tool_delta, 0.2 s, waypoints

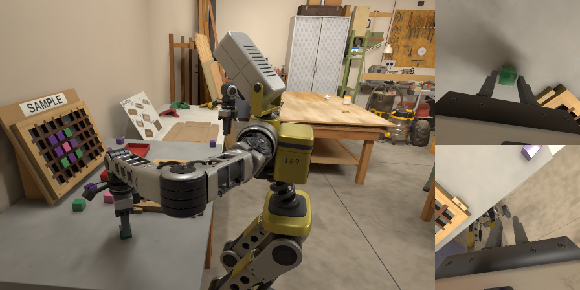R 62 405 1281, 1 100 -1, 48 0 88, 23. L -251 504 653, 0 100 0, -39 0 92, 43. Base. Camera 536, 1 35 94, 100 -3 0

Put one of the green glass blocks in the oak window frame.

L500501500500500500478 B500500500
